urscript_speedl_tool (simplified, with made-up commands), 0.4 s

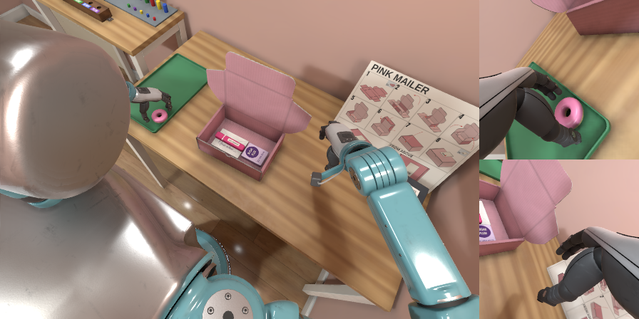R 232 534 296, 9 98 16, 0 -16 99, 71, tips 15 4 124, 21 89 125, 4 90 125. L -279 718 550, 0 100 0, -77 0 -64, 73, tips 15 -2 125, 22 -91 125, 4 -91 126. Base. Camera 1553, 2 89 45, 100 -2 0

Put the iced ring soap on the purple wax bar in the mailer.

right: speedl(in_tool([0.000, 0.000, 0.000, 0.00, 0.00, 0.00]), a=5)
right: rq_move(67)
right: set_thumb([0.000, 0.000, 0.000])
right: set_index([0.000, 0.000, 0.000])
right: set_middle([0.000, 0.000, 0.000])
left: speedl(in_tool([0.000, 0.000, 0.029, 0.00, 0.00, 0.00]), a=5)
left: rq_move(60)
left: set_thumb([0.000, 0.000, 0.000])
left: set_index([0.000, 0.000, 0.000])
left: set_middle([0.000, 0.000, 0.000])
set_base([0.000, 0.000, 0.000])
